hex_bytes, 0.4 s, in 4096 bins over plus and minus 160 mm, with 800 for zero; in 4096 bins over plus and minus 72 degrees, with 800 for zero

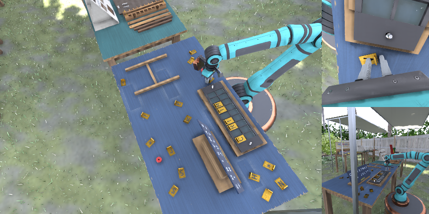R 203 1048 770, 0 100 0, -70 0 -72, 24. Base. Camera 1918, -9 87 49, 99 10 0

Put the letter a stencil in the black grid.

7F88037FA800800800FF0800800800
